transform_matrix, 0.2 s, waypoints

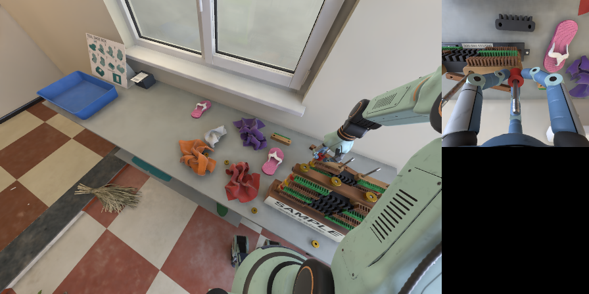R 434 -172 190, -1 1 -100, 77 64 0, 23, tips 0 -19 146, 18 10 146, -17 10 146. Base. Camera 42 220 774, 54 8 -84, 14 -99 0
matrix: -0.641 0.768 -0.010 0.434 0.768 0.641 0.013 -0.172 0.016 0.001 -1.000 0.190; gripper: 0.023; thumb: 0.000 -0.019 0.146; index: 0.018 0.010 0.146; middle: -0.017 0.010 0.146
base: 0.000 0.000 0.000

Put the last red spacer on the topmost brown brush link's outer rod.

matrix: -0.640 0.768 -0.005 0.434 0.768 0.640 0.012 -0.173 0.012 0.004 -1.000 0.185; gripper: 0.009; thumb: 0.000 -0.013 0.144; index: 0.010 0.006 0.142; middle: -0.008 0.006 0.143
